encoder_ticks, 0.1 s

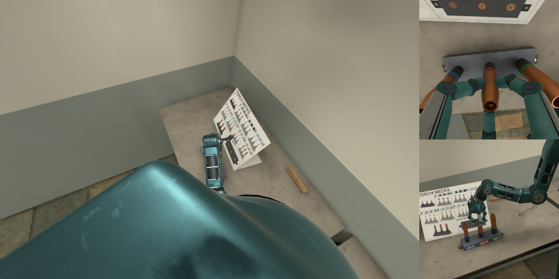R joints -55 8 105 -11 -75 -164, 325 319 127, -1 0 -100, -78 -62 1, 19, tips 0 -16 151, 16 10 151, -16 9 151. Torso joints 837. Base. Camera 72 50 867, 34 40 -85, 76 -65 0
1420,2141,3238,1923,1196,184,19,0,-16,151,16,10,151,-16,9,151,837,0,0,2048

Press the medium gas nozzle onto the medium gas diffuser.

1420,2141,3243,1924,1187,182,28,0,16,129,-21,-13,118,22,-13,118,836,0,0,2048
